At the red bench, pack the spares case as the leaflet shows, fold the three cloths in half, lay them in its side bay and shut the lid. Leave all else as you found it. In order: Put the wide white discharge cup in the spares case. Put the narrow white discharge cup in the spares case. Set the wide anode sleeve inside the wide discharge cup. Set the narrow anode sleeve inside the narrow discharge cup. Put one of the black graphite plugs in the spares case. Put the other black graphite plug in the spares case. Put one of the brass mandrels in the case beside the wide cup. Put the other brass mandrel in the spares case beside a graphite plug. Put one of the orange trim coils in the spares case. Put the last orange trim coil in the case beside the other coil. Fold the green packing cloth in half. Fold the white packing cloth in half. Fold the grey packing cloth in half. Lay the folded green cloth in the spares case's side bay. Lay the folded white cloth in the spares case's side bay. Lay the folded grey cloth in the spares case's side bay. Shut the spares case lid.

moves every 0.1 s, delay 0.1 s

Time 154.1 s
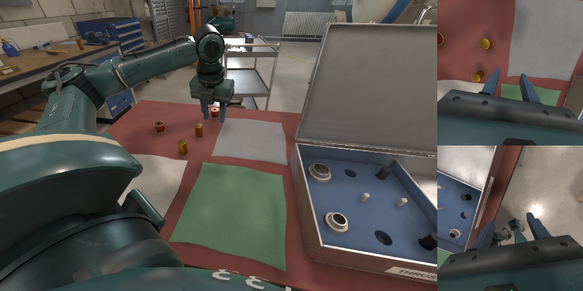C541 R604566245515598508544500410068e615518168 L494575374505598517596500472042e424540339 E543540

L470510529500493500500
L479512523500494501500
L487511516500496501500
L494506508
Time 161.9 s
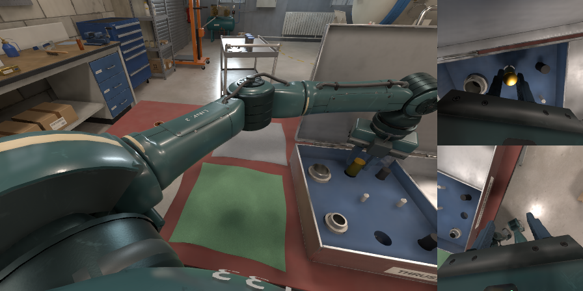C541 R604566245516598508544500410068e615518168 L596589336509599514585500447027e517541329 E543540

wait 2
L500500499
L500502499
L500503500
L500504500
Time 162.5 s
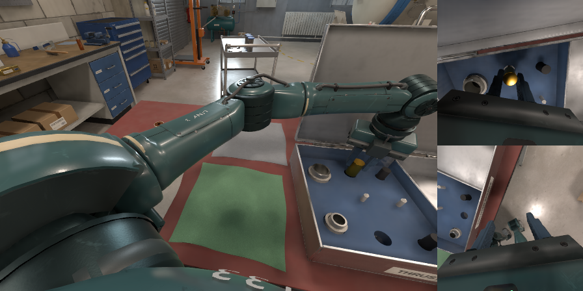C541 R604566245515598508544500410068e615518168 L596590336509599514585500447027e517542328 E543540

L500504500
L500505500
L500505500
L500505500
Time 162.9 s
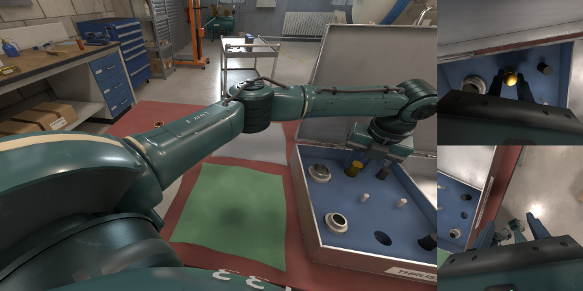C541 R604566245516598508544500410068e615518168 L596592336509599514585500447027e517543329 E543540

L500504500
L500504500
L500504499
hold
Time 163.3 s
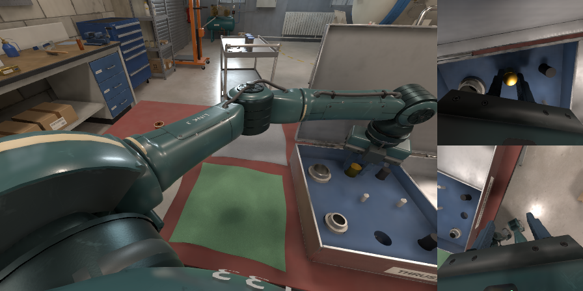C541 R604566245516598508544500410068e615518168 L596594336508599514585500447027e517544328 E543540

L500500500
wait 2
L500500500500500500510
L500500500500500500509
hold
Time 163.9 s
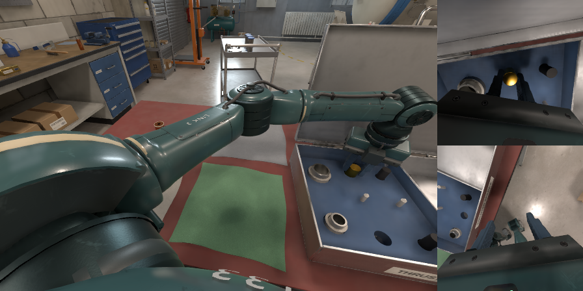C541 R604566245516598508544500410068e615518168 L596595336509599514585500447030e517544328 E543540

hold
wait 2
L499488499
L498476498
L496466497
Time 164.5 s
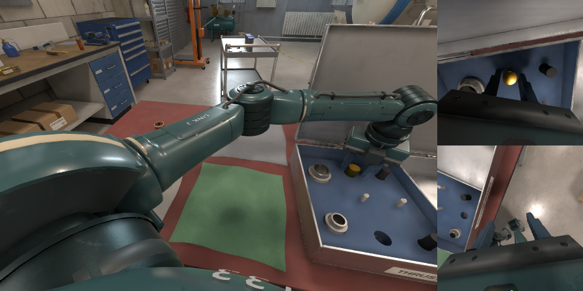C541 R604566245515598508544500410068e615518168 L596593335508599514585500447036e517544328 E543540

L494463497500500500505e495478503
L486467499500499500500
L476475501500498500500
L466486504500497500500
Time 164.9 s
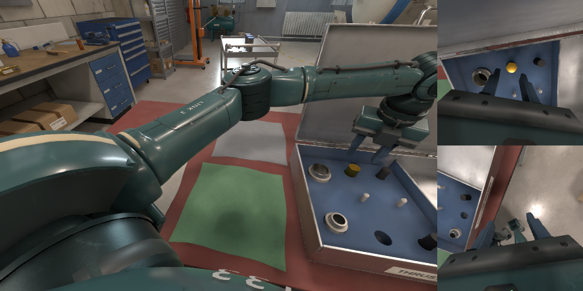C541 R604566245515598508544500410068e615518168 L591577335509599514585500447041e511535333 E543540

L459493506500497500500
L454498507500497500500
L454499507500496500500
L453500507500496501500
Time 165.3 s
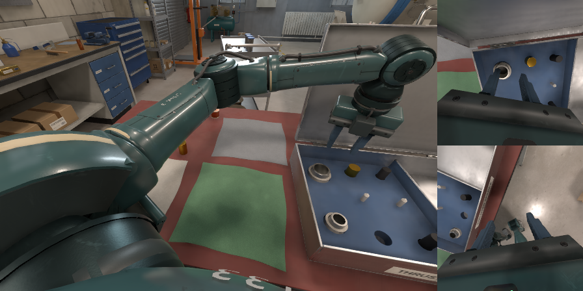C541 R604566245515598508544501410068e615518168 L574574337509598515587500451041e495536343 E543540

L453500507499497501500e459500515
L453500507499497501500
L453499508500496500500
L454500508500496500500
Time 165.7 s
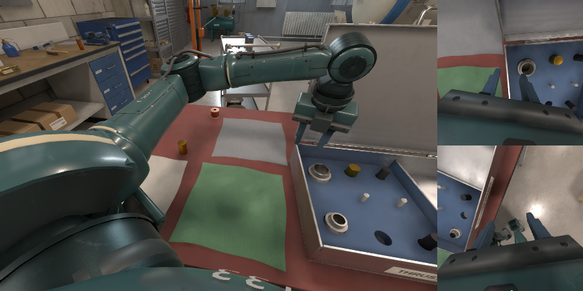C541 R604566245515598508544501410068e615518168 L554574340508598516590500455041e477536349 E543540

L454500509499496501500
L455500510499496501500
L455500511500496500500
L454500511500496500500
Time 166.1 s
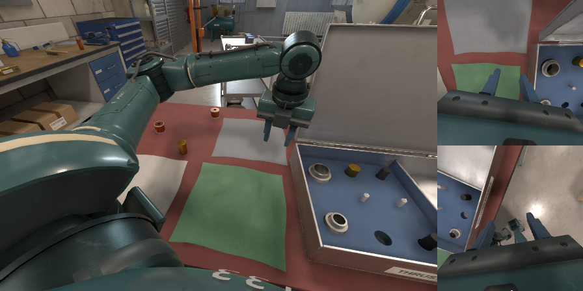C541 R604566245515598508544500410068e615518168 L535574344507598516592500461041e458538350 E543540

L454501511500496501500
L455501512500496501500
L455501513499496501500
L455501513499496500500
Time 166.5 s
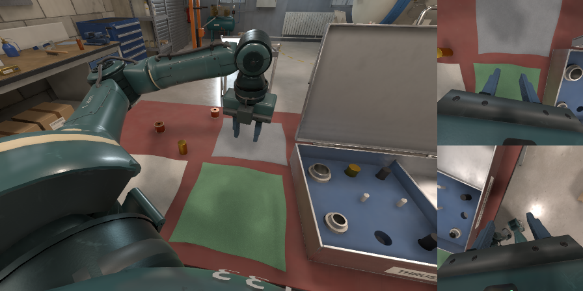C541 R604566245515598508544501410068e615518168 L515574349506598517594500466041e438540346 E543540

L455501512500495500500
L455501512500495501500
L455501513500496501500
L455501513500496500500
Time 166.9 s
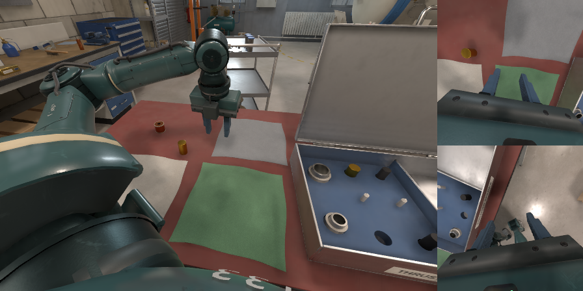C541 R604566245515598508544500410068e615518168 L496575354505599516596500473041e420540337 E543540

L455502513500496500500
L457506513500495500500
L460510514500495501500
L470512512500496501500
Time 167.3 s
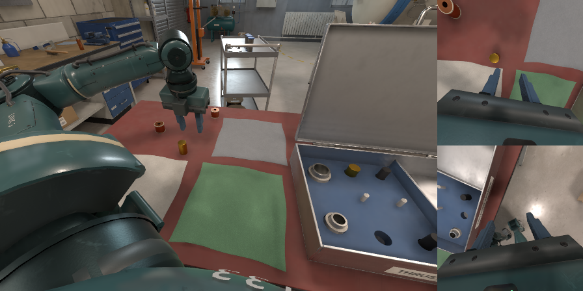C541 R604566245515598508544500410068e615518168 L480576359504598517598500478041e409540328 E543540

L482511508500497500500e490502490
L492507504e496503496
hold
hold
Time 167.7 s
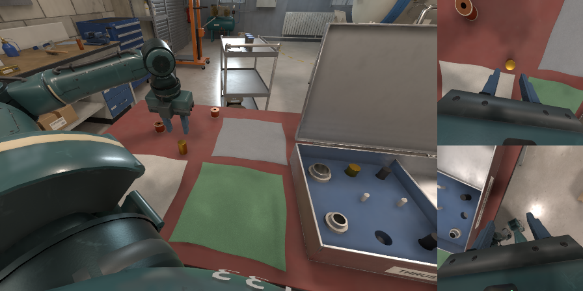C541 R604566245515598508544500410068e615518168 L471580362503599517598500482041e403541322 E543540

hold
L501506501500500500497
L501514502
L501521503
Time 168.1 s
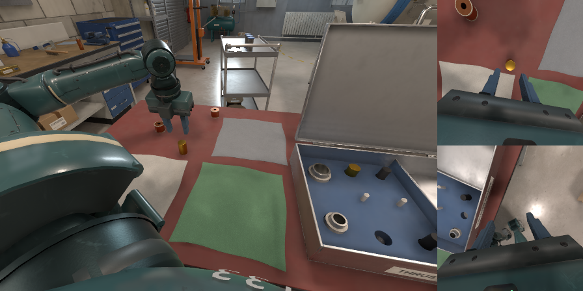C541 R604566245516598508544500410068e615518168 L471581363503599517598500482038e403541322 E543540

L500524504
L500526505
L501525505
L501520503
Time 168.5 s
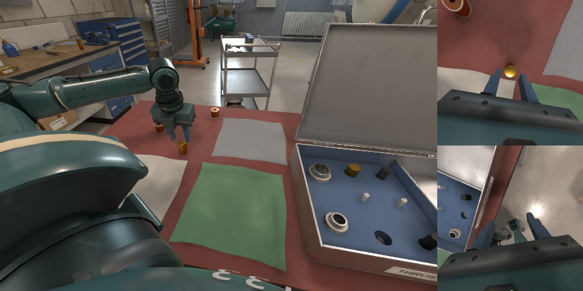C541 R604566245516598508544500410068e615518168 L471592365503599517598500482038e403541322 E543540

L501513501
L500506501
hold
hold
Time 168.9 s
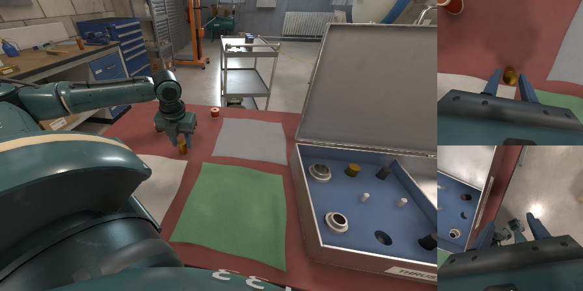C541 R604566245516598508544500410068e615518168 L471597365503599517598500482038e403541322 E543540

hold
L501500500500500500496
hold
L500500500
L500500500500500500496
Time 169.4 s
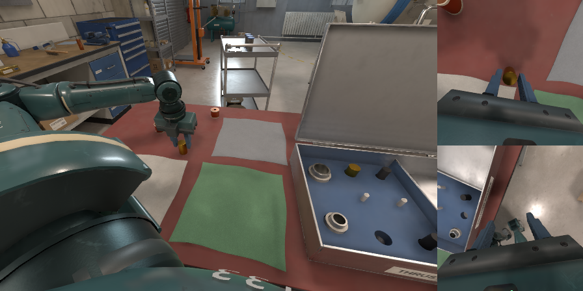C541 R604566245516598508544500410068e615518168 L471597365503599517598500482034e403541322 E543540

hold
L500500500500500500496
hold
L500500500500500500496
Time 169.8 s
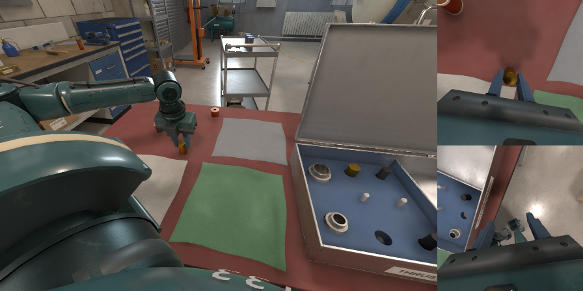C541 R604566245516598508544500410068e615518168 L471597366503599517598500482028e403541322 E543540

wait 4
L500488499
L501475499
L504463498
L508458496500501500500
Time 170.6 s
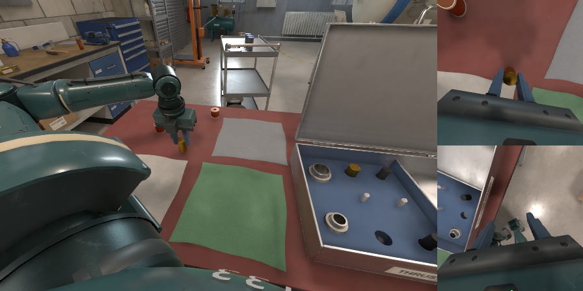C541 R604566245516598508544500410068e615518168 L471590365503599517598500482027e404540323 E543540

L515463493500502500500
L523474489500504500500
L533484485500506500500
L541490482500508500500
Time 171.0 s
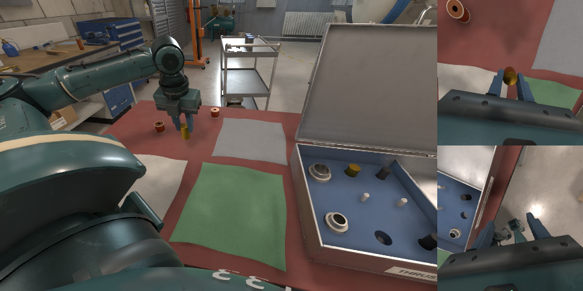C541 R604566245516598508544500410068e615518168 L479577361504599517598500478027e410540329 E543540

L544495480500508500500
Re500500501 L545496479500508500500e535496525
L545496479500508500500e537495524
L545495480500508500500e540493522
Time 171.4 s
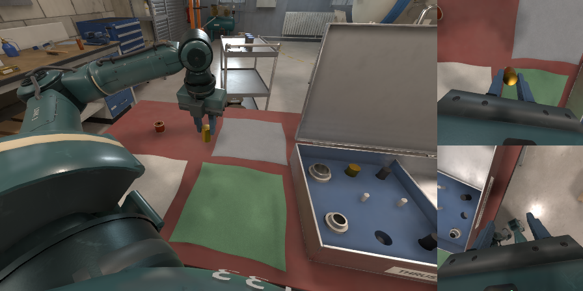C541 R604566245516598508544500410068e615518168 L498575353505599516594500467027e425539340 E543540

L544496479500508500500e542496520
L544495480500508499500e543497517
L544496479500508499500e545495514
L543496478500508500500
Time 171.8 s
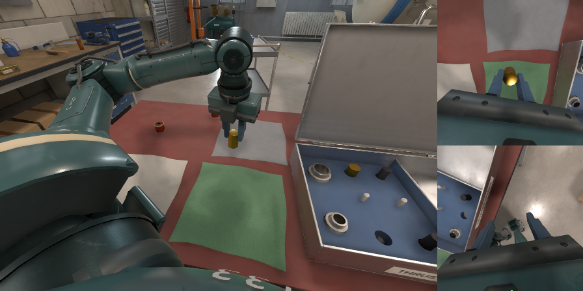C541 R604566245516598508544500410068e615518168 L514573345507599515590500457027e439538346 E543540

L541496476500508500500
L541496475500508499500
L540497473500508499500
L539498471500509500500
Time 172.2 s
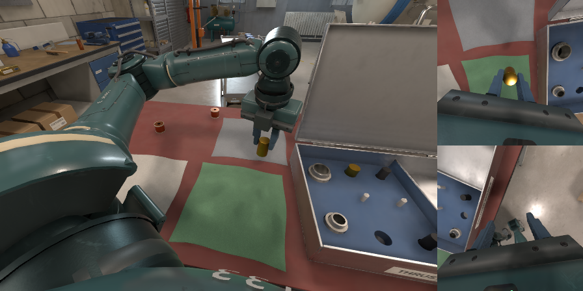C541 R604566245516598508544500410068e615518168 L532572335509599514585500447027e459536350 E543540

L537498470500509500500
L536499468500509499500e542495494
L535499467500509499500e542495491
L535499466500509500500e543494488
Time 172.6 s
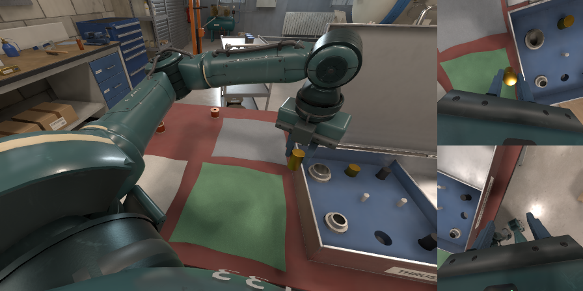C541 R604566245516598508544500410068e615518168 L548571323511599513577500437027e478535348 E543540

L535499466500509500500e543495485
L536500465500509500500e540496484
L535500467500509499500
L536500468500509499500
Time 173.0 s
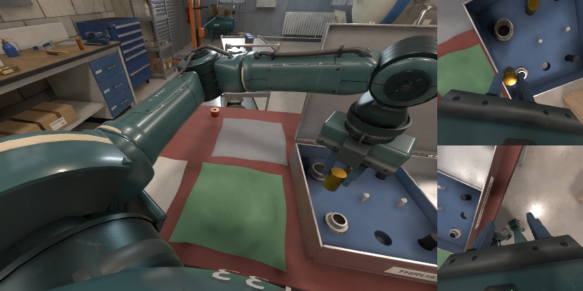C541 R604566245516598508544500410068e615518168 L565572306512599512567501426027e500532340 E543540

L538502470500506500500
L539505473500503500500
L536512479
L530518485
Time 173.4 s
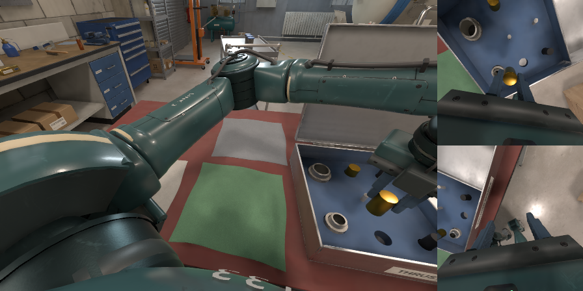C541 R604566245516598508544500410068e615518168 L581573294513599511561501421027e515533329 E543540

L518521492
L508518497
L501511500
hold
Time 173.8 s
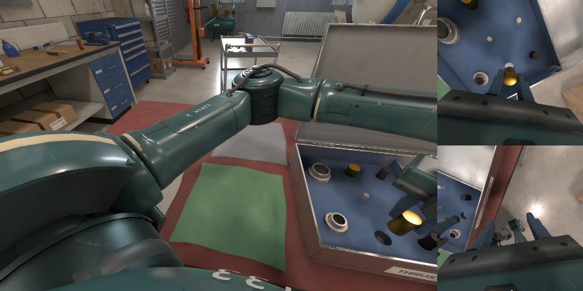C541 R604566245516598508544500410068e615518168 L588581291513599511561500421027e519537326 E543540

hold
hold
L500505500
L500511500e499503501
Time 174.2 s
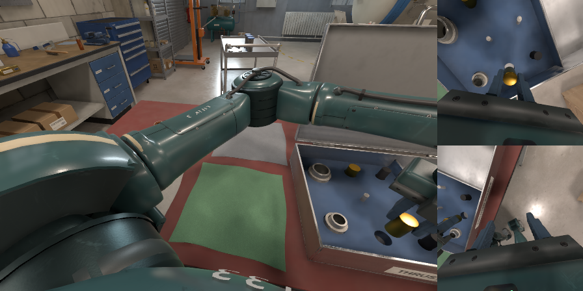C541 R604566245516598508544500410068e615518168 L588582291513599511561500421027e519537326 E543540

L500513500e499503501
L500510500
L500508500
L500507500
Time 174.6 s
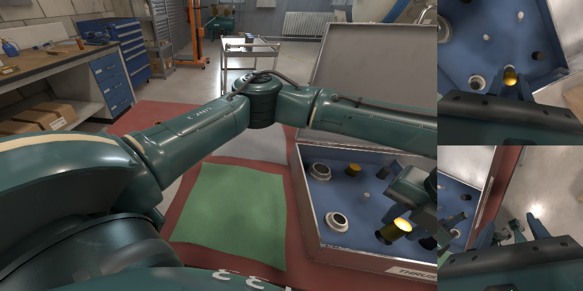C541 R604566245515598508544500410068e615518168 L588587291513599511561500421027e519538326 E543540

hold
hold
hold
L500500500
L500501500
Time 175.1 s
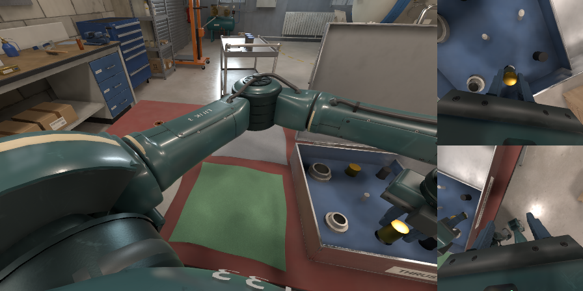C541 R604566245516598508544500410068e615518168 L588588291513599511561500421027e519539326 E543540

L500502499
L500503499
L500504500
L499504500
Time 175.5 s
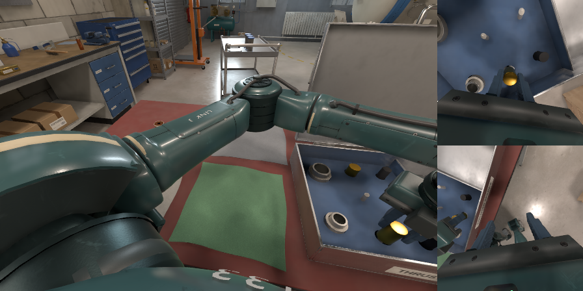C541 R604566245516598508544500410068e615518168 L588590291513599511561500421027e519540326 E543540

L499504500
L500505500
L500505500
L500505500
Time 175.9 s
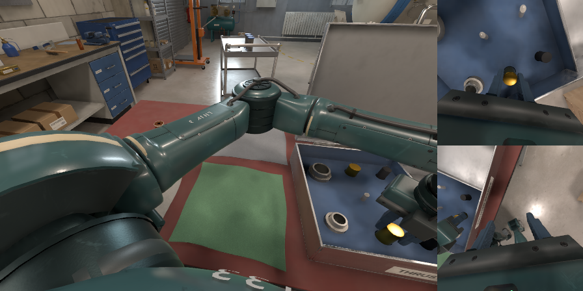C541 R604566245516598508544500410068e615518168 L588592291513599511561500421027e519541326 E543540

L500505500
L500504500
L500502500
hold
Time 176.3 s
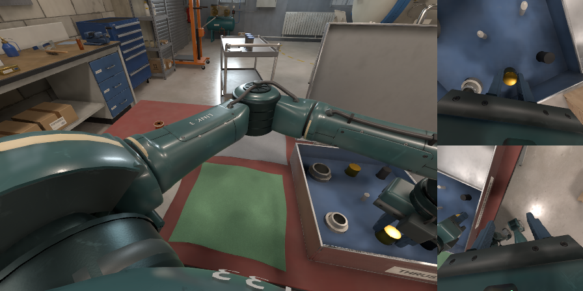C541 R604566245515598508544500410068e615518168 L588594291513599511561500421027e519543326 E543540

hold
hold
L500500500500500500510
L500500500500500500508
hold
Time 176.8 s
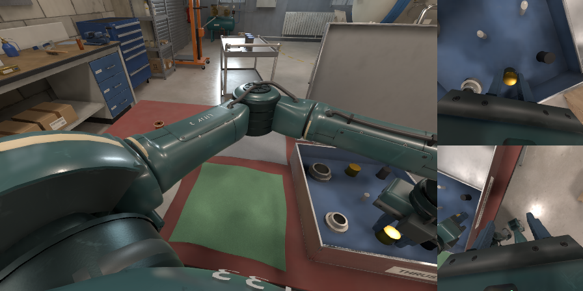C541 R604566245516598508544500410068e615518168 L588594291513599511561500421035e519543326 E543540

hold
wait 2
L500488500
L500476500
L499465501
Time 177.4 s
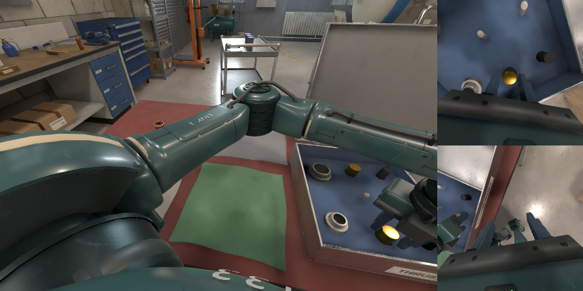C541 R604566245515598508544500410068e615518168 L588591291513599511561500421035e519540326 E543540

L496462504500500500516
L490467511500499500500e490481508
L484477518500497500500
L477487526500495499500
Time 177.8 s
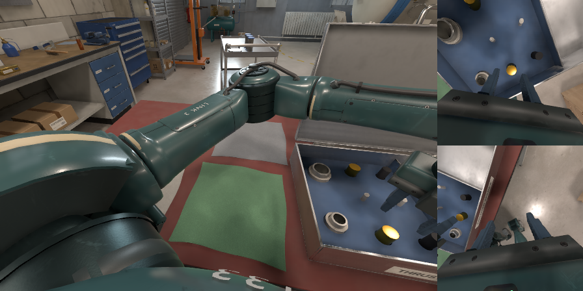C541 R604566245516598508544500410068e615518168 L586578293513599511562500421048e517535328 E543540

L471495532501495499500
L468499535501495500500
L468500535501495500500
L468500535500494500500e461501521
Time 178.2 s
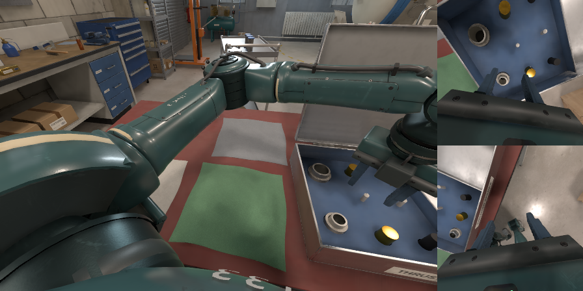C541 R604566245515598508544500410068e615518168 L573575307514598513568500426051e501535340 E543540

L468500535501494500500e459500519
L467499535501494500500e460502516
L467499535501495500500e460501513
L468500535501495500500
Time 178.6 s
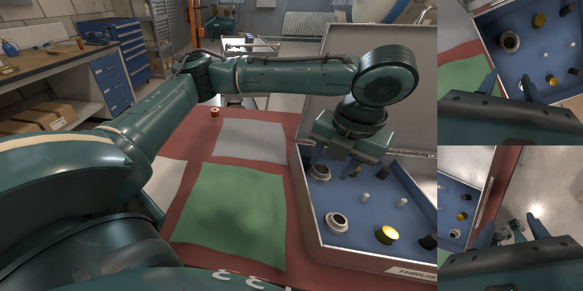C541 R604566245515598508544501410068e615518168 L559575322514598515574500432051e484535347 E543540

L469500536501495500500
L469500536500494499500
L470500536501494499500
L471500537501494500500
